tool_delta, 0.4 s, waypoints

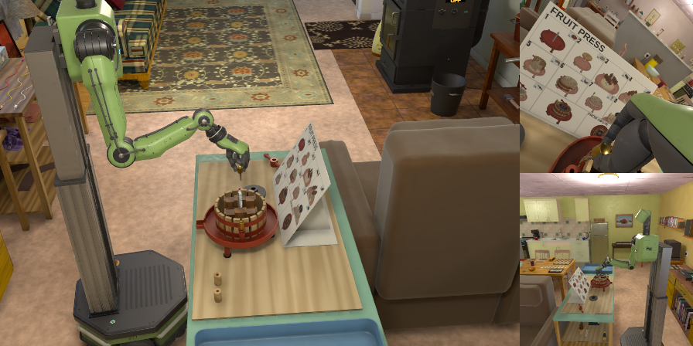R -86 1056 1566, 5 100 -9, 99 -6 -11, 5, tips 17 33 125, 16 60 125, 7 45 62, -10 43 55. Base. Camera 1292, -1 57 82, 100 1 0

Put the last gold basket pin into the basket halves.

R501494525503495492495t499514496i502487496m500500500r500500500 B500500500
